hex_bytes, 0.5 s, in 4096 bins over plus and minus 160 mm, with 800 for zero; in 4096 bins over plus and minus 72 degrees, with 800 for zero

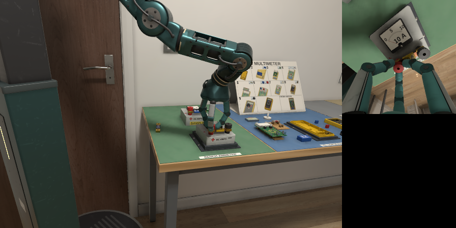R 152 267 638, 0 100 0, 63 0 -77, 22, tips 0 -20 153, 16 9 153, -17 10 153. Base. Camera 352, 1 34 94, 100 -3 0

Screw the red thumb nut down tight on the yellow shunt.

7FE8007FB7FB802E79FB48009167696BE74771A93474A71C800800800
